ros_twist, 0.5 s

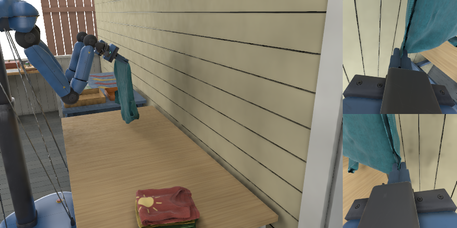R 572 -150 471, 83 2 -56, 56 2 83, 4. L 564 145 472, 83 1 -55, -55 -1 -83, 5. Base. Camera 160 -1894 753, 35 88 -33, 93 -38 -3

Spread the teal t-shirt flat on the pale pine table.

right_twist: {linear: {x: 0.001, y: 0.000, z: 0.000}, angular: {x: 0.00, y: 0.00, z: 0.00}}
right_gripper: {position: 0.000}
left_twist: {linear: {x: 0.001, y: 0.000, z: -0.001}, angular: {x: 0.00, y: 0.02, z: 0.00}}
left_gripper: {position: 0.000}
cmd_vel: {linear: {x: -0.153, y: -0.016}, angular: {z: 0.010}}
